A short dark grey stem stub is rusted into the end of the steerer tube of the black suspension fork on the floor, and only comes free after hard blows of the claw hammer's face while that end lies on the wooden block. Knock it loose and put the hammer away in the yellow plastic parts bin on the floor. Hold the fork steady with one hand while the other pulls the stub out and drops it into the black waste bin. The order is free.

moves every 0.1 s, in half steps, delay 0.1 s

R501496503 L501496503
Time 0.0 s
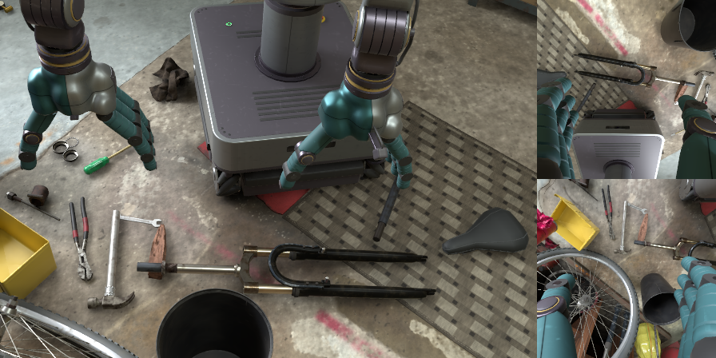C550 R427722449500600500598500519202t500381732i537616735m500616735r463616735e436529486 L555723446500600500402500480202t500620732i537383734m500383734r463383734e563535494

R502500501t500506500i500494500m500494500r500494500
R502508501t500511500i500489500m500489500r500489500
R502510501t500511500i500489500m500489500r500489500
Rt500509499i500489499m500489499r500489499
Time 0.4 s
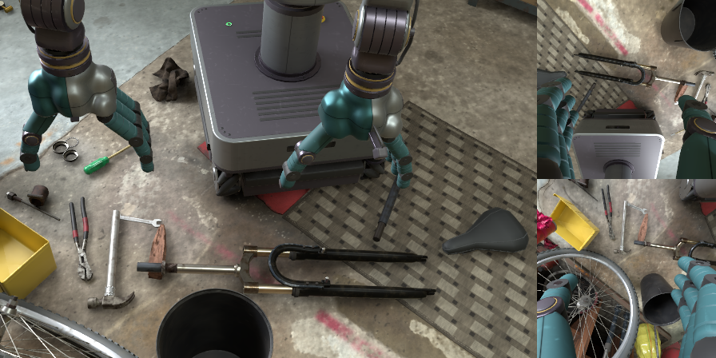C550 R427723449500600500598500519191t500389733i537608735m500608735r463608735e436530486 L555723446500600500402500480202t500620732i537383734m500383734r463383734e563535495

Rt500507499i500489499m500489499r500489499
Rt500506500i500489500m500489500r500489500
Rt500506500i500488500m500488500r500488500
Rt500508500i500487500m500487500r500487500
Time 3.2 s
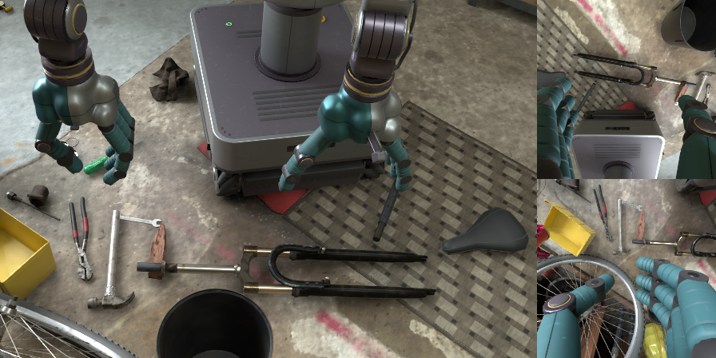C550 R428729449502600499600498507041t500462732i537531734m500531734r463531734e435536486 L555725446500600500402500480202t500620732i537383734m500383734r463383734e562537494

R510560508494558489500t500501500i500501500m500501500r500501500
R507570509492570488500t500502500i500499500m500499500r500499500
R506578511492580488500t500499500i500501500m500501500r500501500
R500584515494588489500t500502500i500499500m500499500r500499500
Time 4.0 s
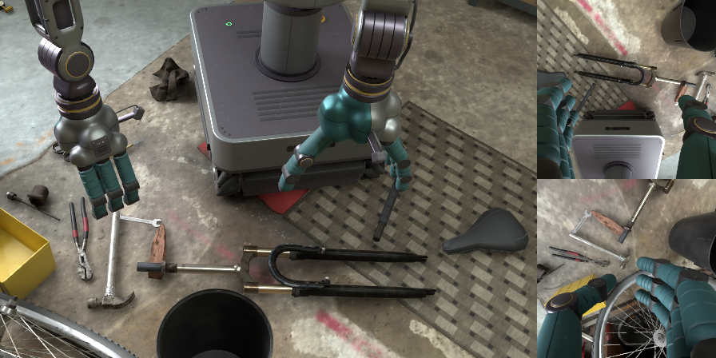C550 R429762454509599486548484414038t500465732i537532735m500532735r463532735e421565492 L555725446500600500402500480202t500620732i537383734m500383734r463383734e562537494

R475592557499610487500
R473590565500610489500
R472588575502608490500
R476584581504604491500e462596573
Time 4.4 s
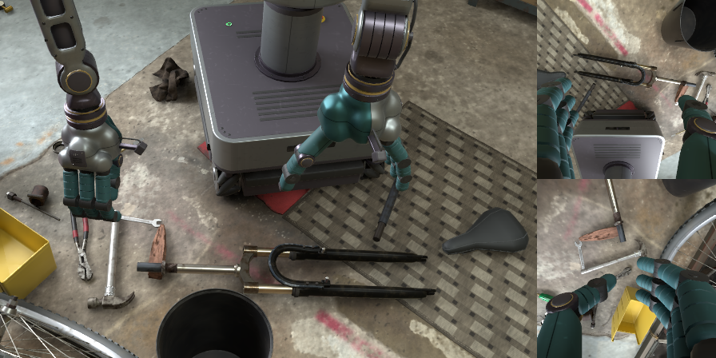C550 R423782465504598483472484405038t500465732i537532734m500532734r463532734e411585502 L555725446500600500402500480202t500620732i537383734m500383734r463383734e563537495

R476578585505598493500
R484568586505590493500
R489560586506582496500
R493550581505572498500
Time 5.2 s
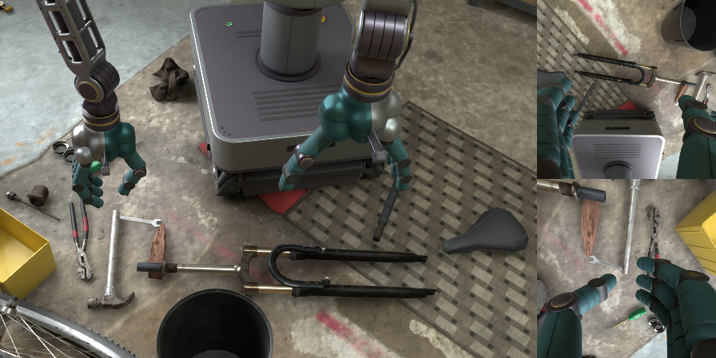C550 R418807496496600493402494483038t500465732i537532734m500532734r463532734e402613526 L555725446500600500402500480202t500620732i537383734m500383734r463383734e563537494

hold
R500498504500502500500
hold
hold
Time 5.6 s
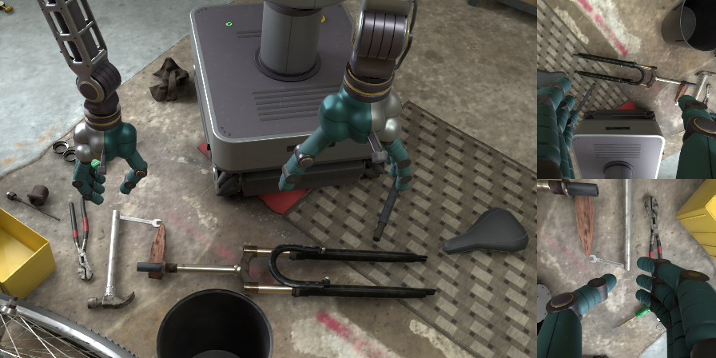C550 R418809498496600494401495490038t500465732i537532734m500532734r463532734e401615529 L555725446500600500402500480202t500620732i537383734m500383734r463383734e563537494

hold
R500518500
R500538500499498502500
R500548500
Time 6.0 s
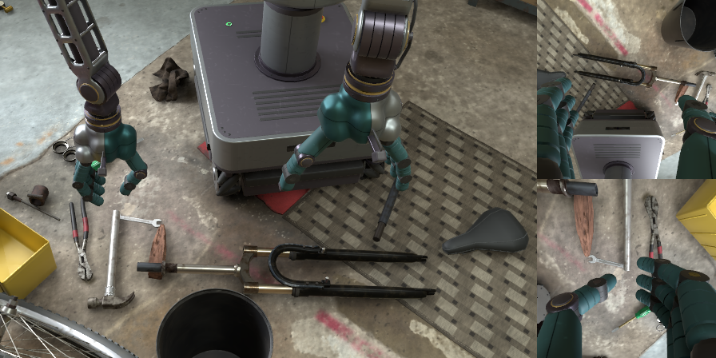C550 R417811498496600494401495490038t500465732i537532734m500532734r463532734e402616529 L555725446500600500402500480202t500620732i537383734m500383734r463383734e563537494

R500538500
R498520499
R500504500
hold
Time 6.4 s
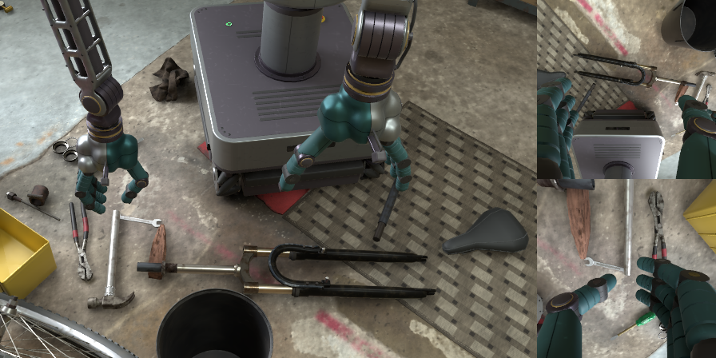C550 R417818498495600494401495489038t500465732i537532734m500532734r463532734e409623527 L555725446500600500402500480202t500620732i537383734m500383734r463383734e563537495

hold
R502496501500500500500
R502496501
hold
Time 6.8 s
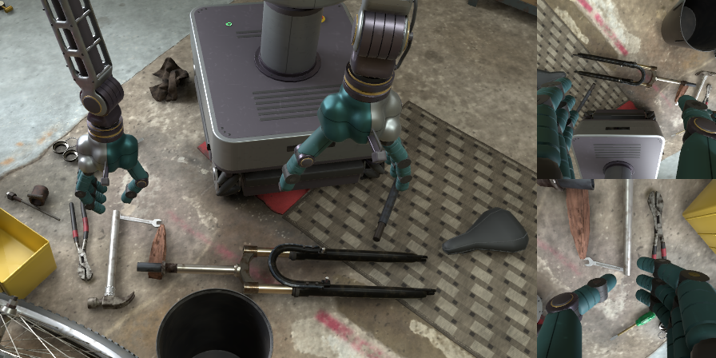C550 R417818498495600494401495489038t500465732i537532734m500532734r463532734e409623527 L555725446500600500402500480202t500620732i537383734m500383734r463383734e563537494

hold
hold
R500516500t500501500
R498536499t500504499i500499500m500499500r500499500
R499558497t500501500
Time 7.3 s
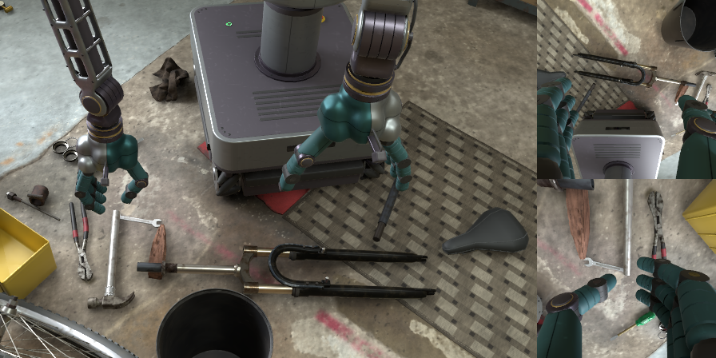C550 R417819497495600494401495489038t500465732i537532734m500532734r463532734e410624527 L555725446500600500402500480202t500620732i537383734m500383734r463383734e563537494

R497562497499502502500
R500550496
R499530497500500504500
R496520500e585532468
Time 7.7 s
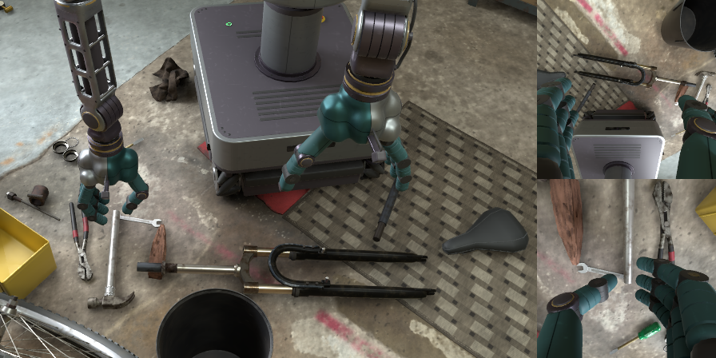C550 R417832497497600494401496490036t500467732i537531734m500531734r463531734e426635521 L555725446500600500402500480202t500620732i537383734m500383734r463383734e562537495

R496518498500500504500e593534469
R496518494e585538483
R495516491e571538496
R497518497e556538510
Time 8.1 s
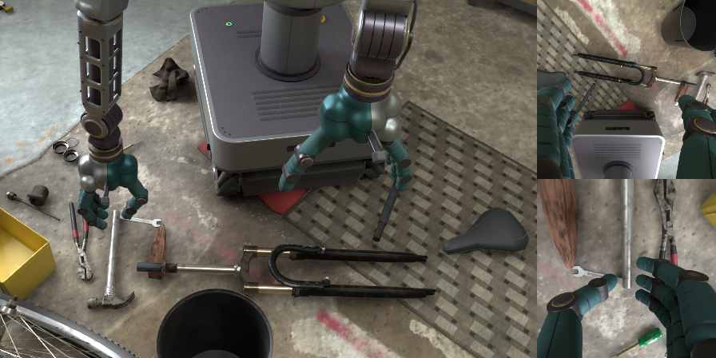C550 R416836496497600494401496490036t500467732i537531734m500531734r463531734e441641516 L555725446500600500402500480202t500620732i537383734m500383734r463383734e562537495

R501520498e533536524
R501518498498500506500e511532532
Re501520524
R498500499
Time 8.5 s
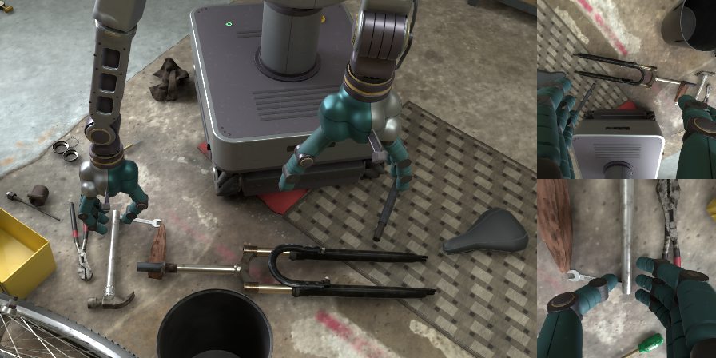C550 R416841495496600494401495490036t500467732i537531734m500531734r463531734e448648519 L555725446500600500402500480202t500620732i537383734m500383734r463383734e562537495

hold
R501496503
hold
hold
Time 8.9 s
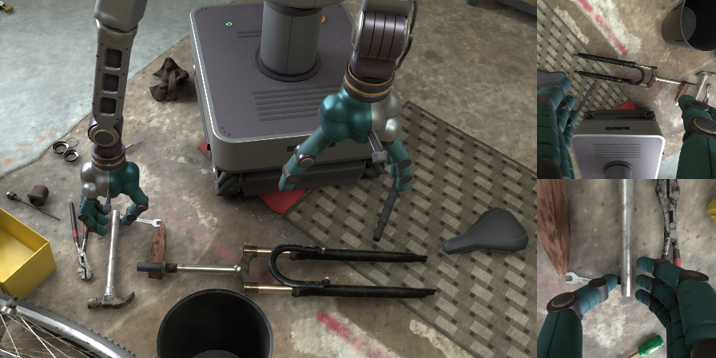C550 R416842495494600493401494490036t500467732i537531734m500531734r463531734e447648520 L555725446500600500402500480202t500620732i537383734m500383734r463383734e562537494

hold
R501494503
R501492503
hold
hold
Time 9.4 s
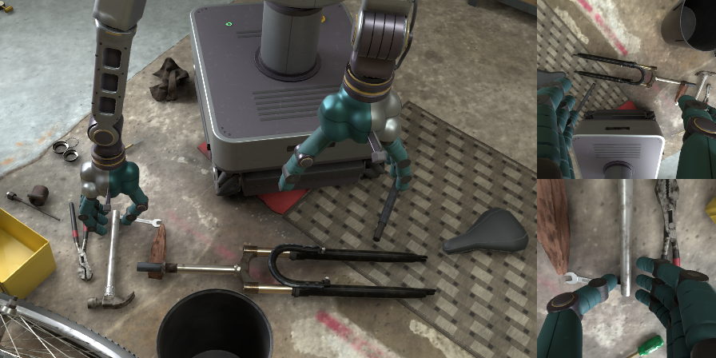C550 R416841495494600493401493490036t500467732i537531734m500531734r463531734e447648520 L555725446500600500402500480202t500620732i537383734m500383734r463383734e562537494

hold
hold
R501496503e503506503
R499498502e503508508
R500500500e499510513
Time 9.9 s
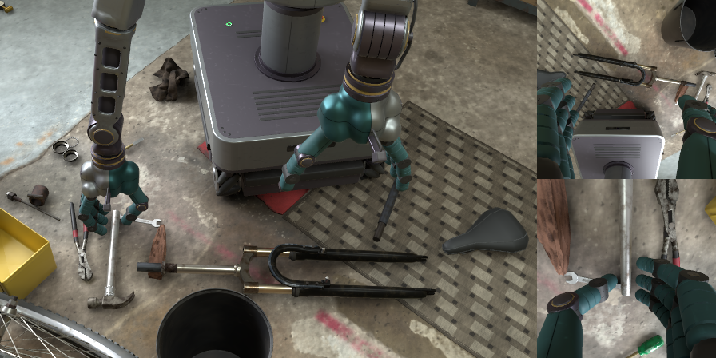C550 R416841495494600493401493490036t500467732i537531734m500531734r463531734e447648520 L555725446500600500402500480202t500620732i537383734m500383734r463383734e562537494

R500500500e496510516
R502500501e492510519
R502500501e489510521
R503500499e488512523
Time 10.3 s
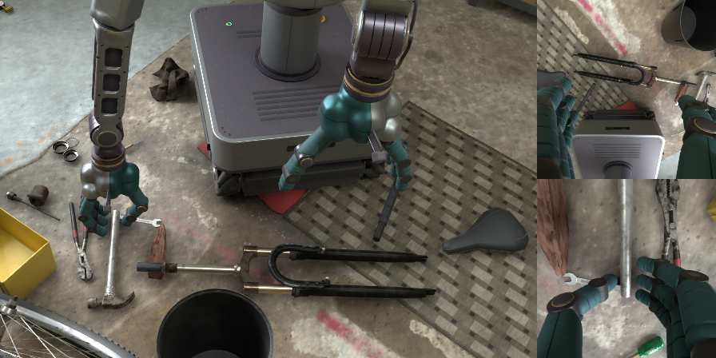C550 R416842495494600494401493490036t500467732i537531734m500531734r463531734e445649522 L555725446500600500402500480202t500620732i537383734m500383734r463383734e562537494

R500500500e488512523
R500494500e506504502
R499494502e510504497
Re511506500
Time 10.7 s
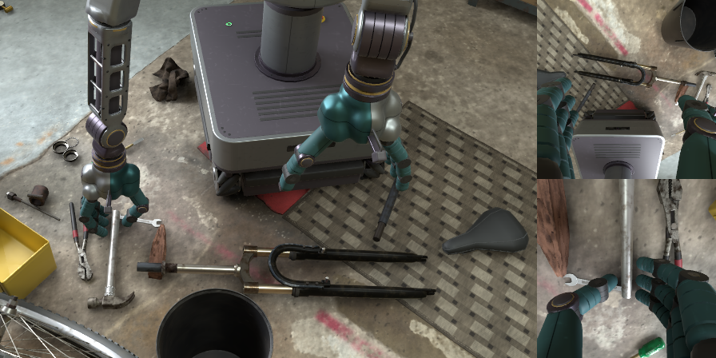C550 R416843495494600494401493490036t500467732i537531734m500531734r463531734e443649525 L555725446500600500402500480202t500620732i537383734m500383734r463383734e563537494

hold
hold
hold
R500496500t500502500i500499500m500499500r500499500
Rt500505500i500496500m500496500r500496500e497508512
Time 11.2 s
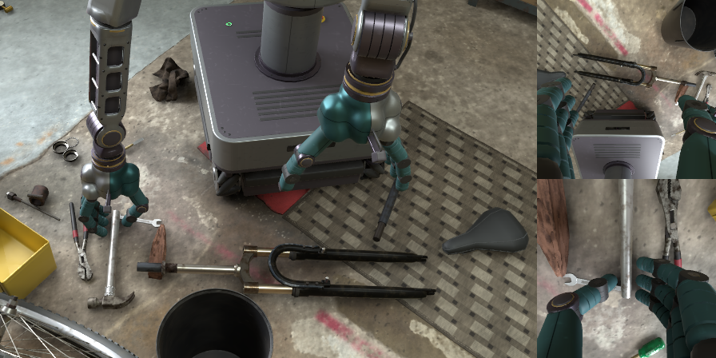C550 R416843495494600493401493490036t500467732i537531734m500531734r463531734e444649524 L555725446500600500402500480202t500620732i537383734m500383734r463383734e562537494

R501496498
Rt500505500i500496500m500496500r500496500
Rt500505500i500496500m500496500r500496500
Rt500505500i500496500m500496500r500496500
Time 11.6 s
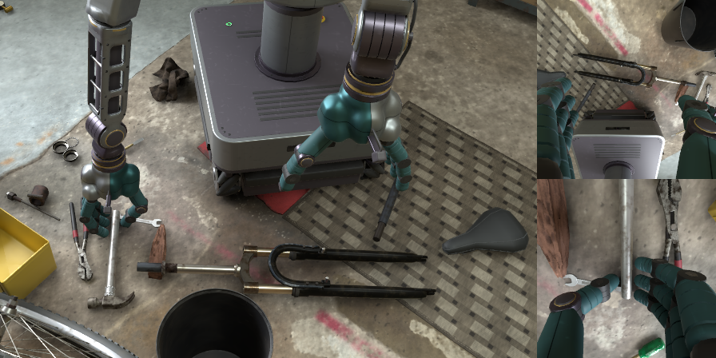C550 R416843495494600494401494490028t500471732i537527734m500527734r463527734e443650525 L555725446500600500402500480202t500620732i537383734m500383734r463383734e562537494

R499496502t500505500i500496500m500496500r500496500
Rt500505500i500496500m500496500r500496500
Rt500501500i500496500m500496500r500496500
Ri500496500m500501500r500501500
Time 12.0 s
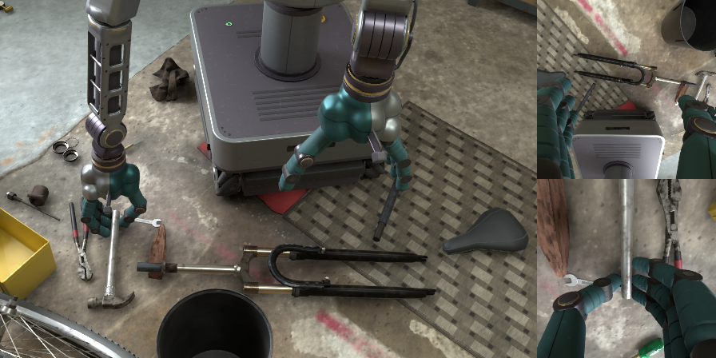C550 R416843495494600494401494490019t500475732i537522735m500523735r463523735e443650525 L555725446500600500402500480202t500620732i537383734m500383734r463383734e562537494

Rt500506498i500499499m500498499r500498499
Rt500514495i500496498m500495498r500495498
Rt500520492i500492497m500491497r500491497
Rt500520492i500491497m500490497r500490497
hold
Ri500491497
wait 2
R501476503509500499500
R499454508517500501500
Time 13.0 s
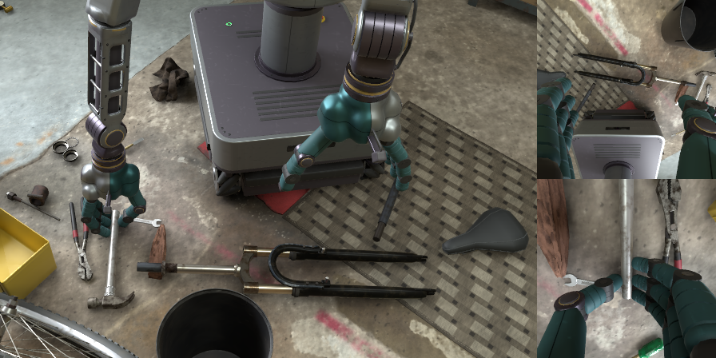C550 R416843495494600493401493490016t500478732i537522734m500522734r463522734e443650525 L555725446500600500402500480202t500620732i537383734m500383734r463383734e562537494

R492440525523502503500
R488442549527502502500
R488448566525502502500
R489456573521502502500
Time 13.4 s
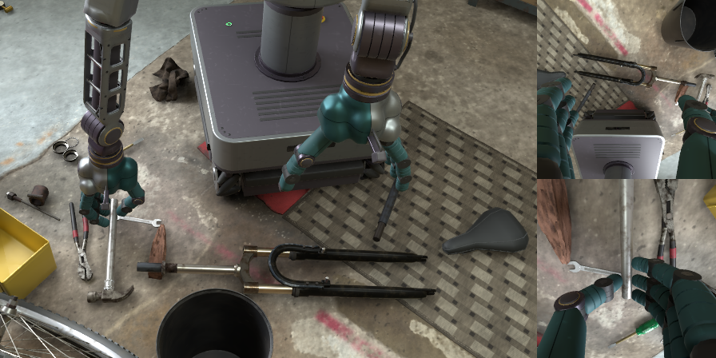C550 R415834500493600506401494490016t500478732i537521734m500522734r463522734e445640512 L555725446500600501402500480202t500620732i537383734m500383734r463383734e562537494

R496468585517504501500
R497476585513506501500
R501480587511508500500
R506480580508510501500t500518493m500490496r500489496
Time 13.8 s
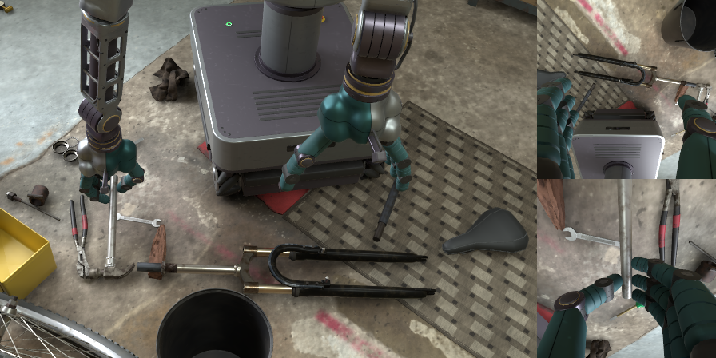C550 R414828516493598517401494492016t500478732i537521734m500522734r463523735e444634507 L555725446500600501402500480202t500620732i537383734m500383734r463383734e562537494

R519482579509518499500
R533482572509524499500
R544484557509530499500
R552486543509532499500
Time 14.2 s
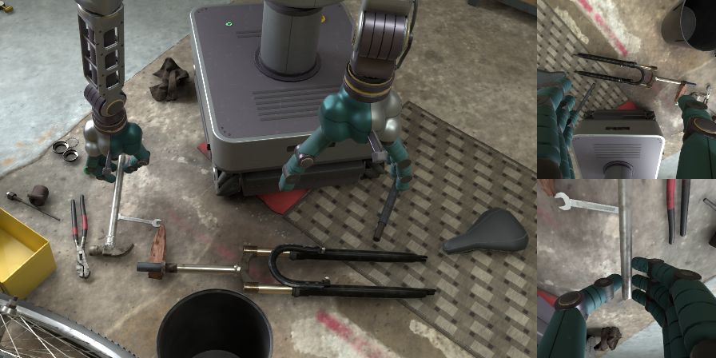C550 R417825531495597522400494502016t500478732i537521734m500522734r463523735e440631507 L555725446500600501402500480202t500620732i537383734m500383734r463383734e563537494

R556488523507534499500
R557490508504534500500
R556492495503534499500
R557494489503534499500
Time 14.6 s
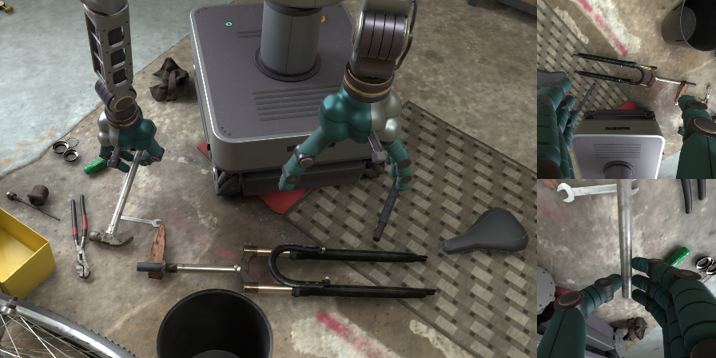C550 R428823537501597526403494525016t500478732i537521734m500522734r463523735e442629505 L555725446500600500402500480202t500620732i537383734m500383734r463383734e562537494

R556494480503534499500
R556494473503534499500
R554496468501534498500
R551496465500534500500
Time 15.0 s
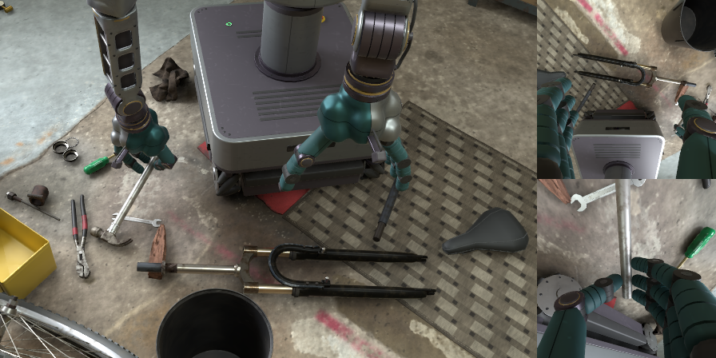C550 R440823534507596526412494547016t500478732i537520734m500522734r463523735e445629502 L555725446500600500402500480202t500620732i537383734m500383734r463383734e562537494

R548496461500534500500
R547496459500534500500
R543496457500534500500
R542496455500534500500
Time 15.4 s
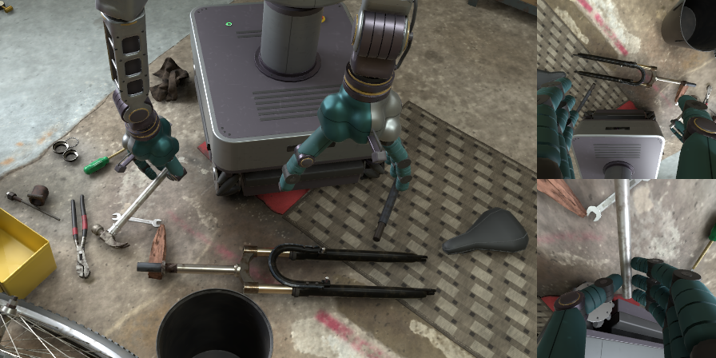C550 R450823526513596524425494566016t500478732i537520734m500522734r463523735e449629500 L555725446500600500402500480202t500620732i537383734m500383734r463383734e562537494

R537496452498534499500t500517493i500493498r500487495
R534496449498534499500
R530496448500534500500
R529496445500534500500
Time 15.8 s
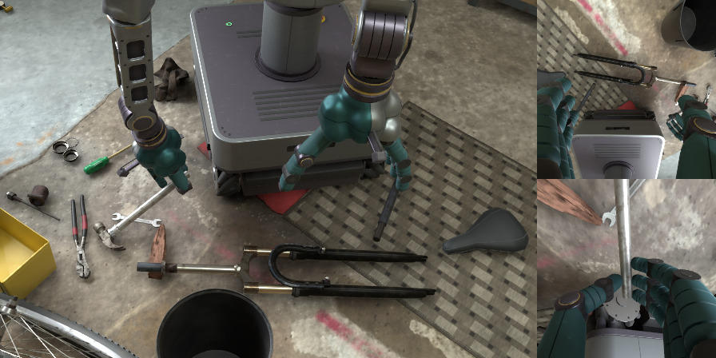C550 R459823516519596520443494582016t500478732i537520734m500522734r463523735e452628499 L555725446500600500402500480202t500620732i537383734m500383734r463383734e562537494

R525496443499534502500
R521496444499534502500
R518498440498534499500
R515498441497536501500
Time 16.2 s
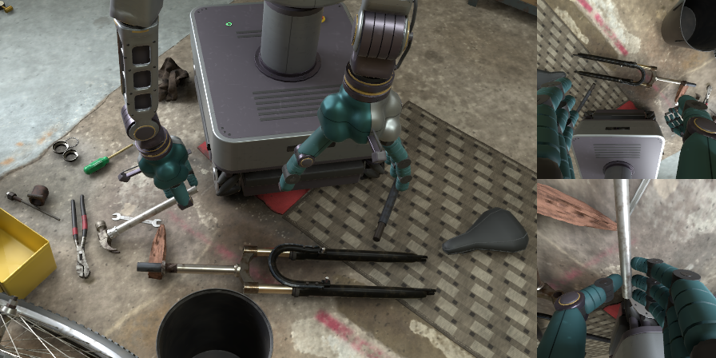C550 R464823504523596515464494593016t500478732i537520734m500522734r463523735e457629497 L555725446500600500402500480202t500620732i537383734m500383734r463383734e562537494

R513502441498536504500
R513504441498534506500
R513510443499532508500
R510516448498528510500
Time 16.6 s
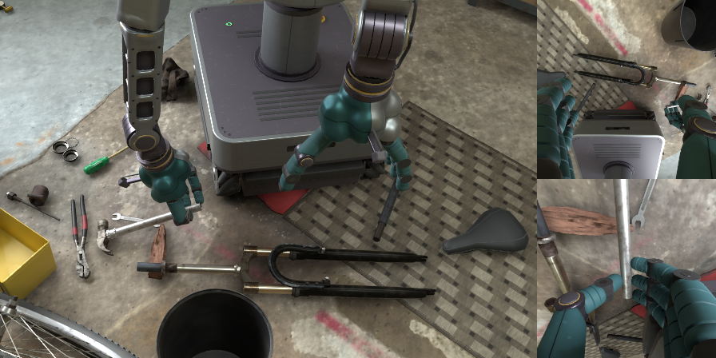C550 R468824491524597509487494599016t500478732i537520734m500522734r463524735e461630497 L555725446500600500402500480202t500620732i537383734m500383734r463383734e562537494

R513524464498520514500
R514530482499512519500
R515528495499506519500
R511522500498502516500
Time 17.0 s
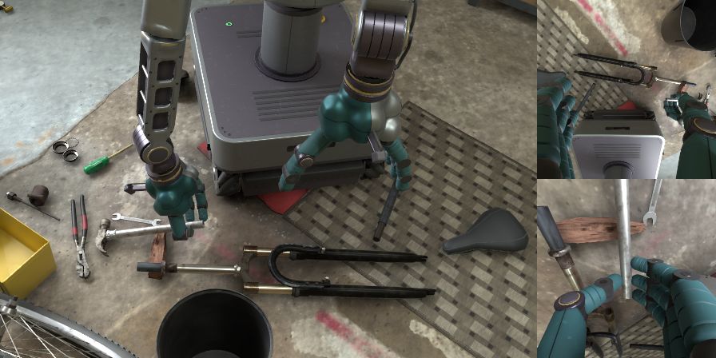C550 R470829483517598507502493600016t500478732i537520734m500522734r463524735e472635498 L555725446500600500402500480202t500620732i537383734m500383734r463383734e562537494

R506510502
hold
hold
hold
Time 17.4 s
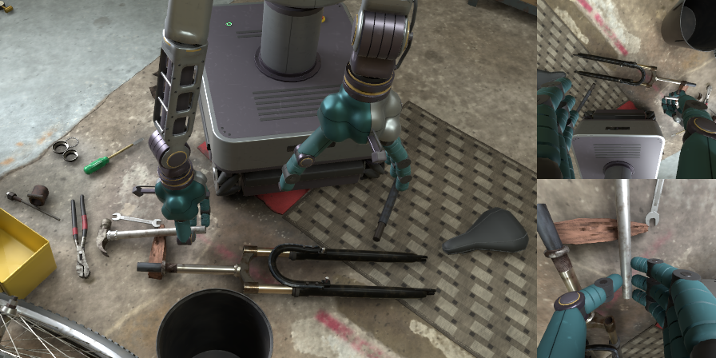C550 R472833483511599506502494600016t500478732i537520734m500522734r463523735e479638500 L555725446500600500402500480202t500620732i537383734m500383734r463383734e562537494

hold
R499496502
hold
hold
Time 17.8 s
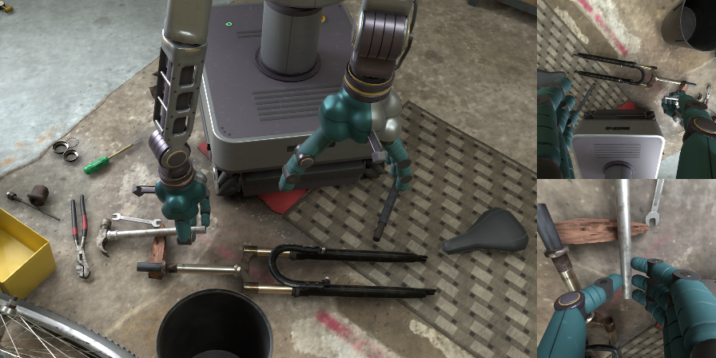C550 R472833483511599506502494600016t500478732i537520734m500522734r463523735e479638500 L555725446500600500402500480202t500620732i537383734m500383734r463383734e562537494

hold
R499496502t500509497i500497499m500495499r500493498
Rt500499500i500499500m500499500r500499500
Ri500501500m500501500r500501500
Rt500499500i500502500m500502500r500502500
Rt500499500i500503500m500503500r500503500
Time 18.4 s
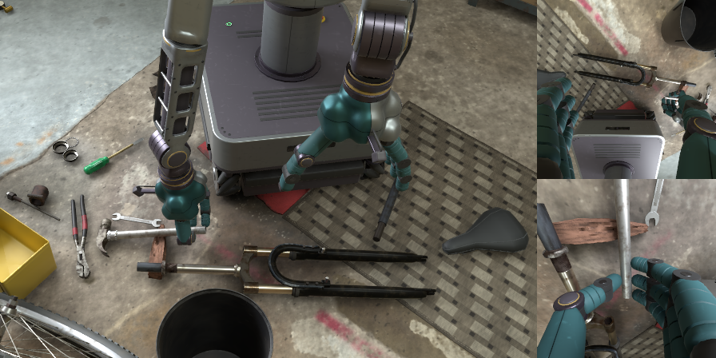C550 R472833483510599506503494600018t500476732i537520734m500522735r463524735e479639500 L555725446500600500402500480202t500620732i537383734m500383734r463383734e562537494

Rt500498500i500503500m500503500r500503500
Rt500490500i500509500m500508500r500508500
Ri500509500r500506500
Rr500504499
hold
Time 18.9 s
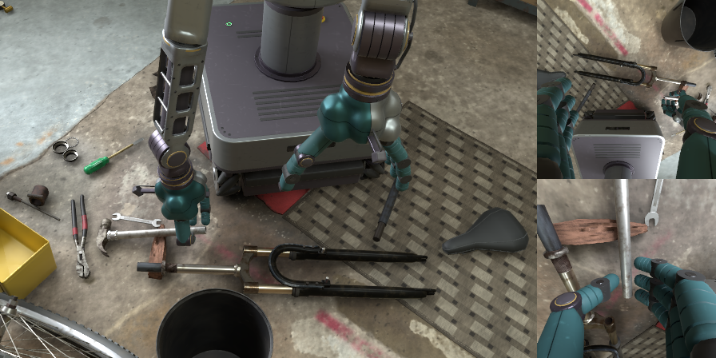C550 R471833483510599506503494600032t500469732i537528734m500530735r463531735e479638500 L555725446500600500402500480202t500620732i537383734m500383734r463383734e562537494

hold
hold
R496484500
R487462499
R476442495497498501500
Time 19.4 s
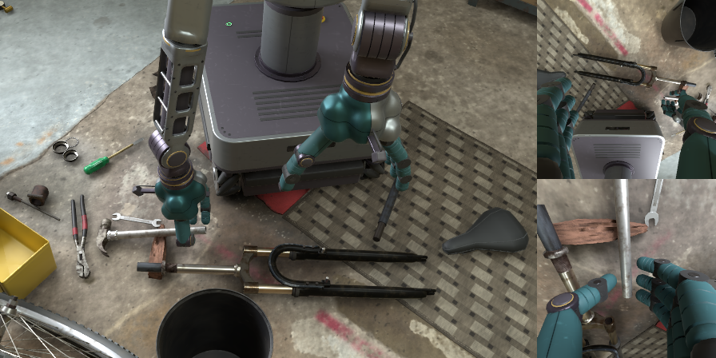C550 R471832483510599506503494600038t500466732i537532734m500532735r463532734e478638500 L555725446500600500402500480202t500620732i537383734m500383734r463383734e562537494

R470430490497496501500
R466438484497490501500
R461458473492480503500
R459478468489472506500
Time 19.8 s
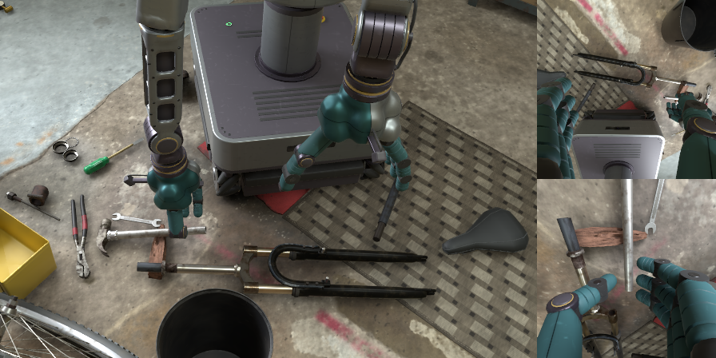C550 R465821481508600503500497600038t500466732i537532734m500532735r463532734e466624491 L555725446500600501402500480202t500620732i537383734m500383734r463383734e562537494

R459490464486470507500
R460492460485470509500
R458494459483468510500
R457492457481468510500
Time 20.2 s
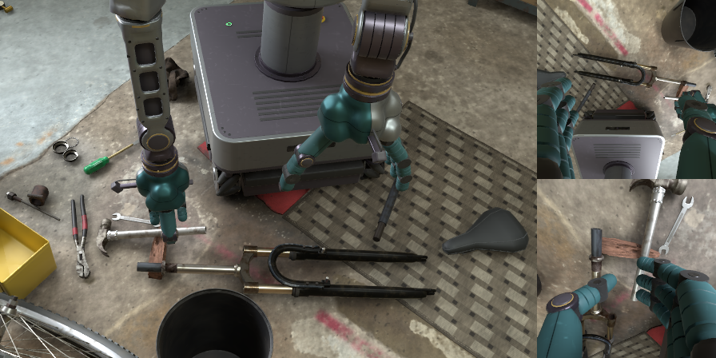C550 R457819474502600496479505598038t500466732i537532734m500532735r463532734e455621493 L555725446500600500402500480202t500620732i537383734m500383734r463383734e562537494

R455492456482470508500
R455492456482470508500
R455494456481470510500
R457496458481470510500
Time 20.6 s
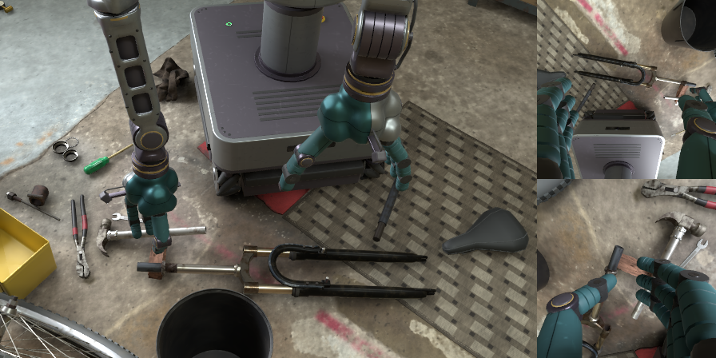C550 R448818465497599485456512589038t500466732i537532734m500532735r463532734e443623499 L555725446500600500402500480202t500620732i537383734m500383734r463383734e562537494

R458500459482472508500
R462512465482476506500
R470532473485482505500
R482550482490490503500
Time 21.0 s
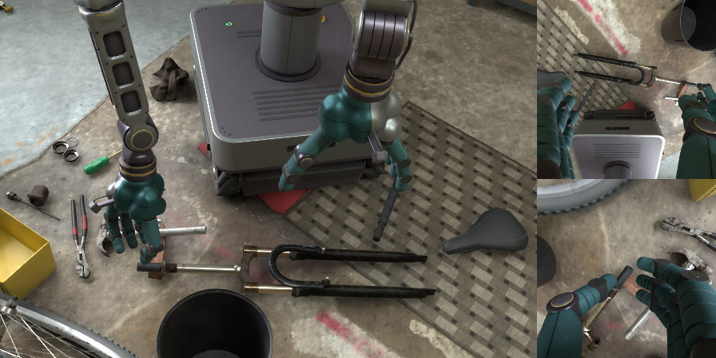C550 R439819456494596474438517577038t500466732i537532734m500532735r463532734e435627507 L555725446500600500402500480202t500620732i537383734m500383734r463383734e562537494

R489558489
R493552495
R494540498
R497524501
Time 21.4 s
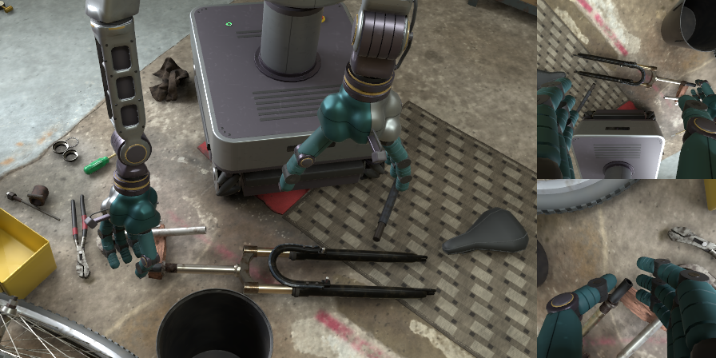C550 R437830453496596471435519573038t500466732i537532734m500532735r463532734e443642515 L555725446500600500402500480202t500620732i537383734m500383734r463383734e562537494

R501508509
R499500517
R500496522
R501498529
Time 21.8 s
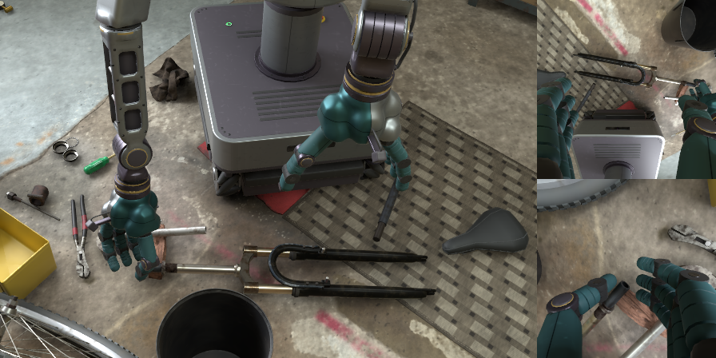C550 R436834454495595470435520573038t500466732i537532734m500532735r463532734e446646519 L555725446500600500402500480202t500620732i537383734m500383734r463383734e562537494

R501496529
R502498533t500502499
R502500533t500503499
R501500529t500504498
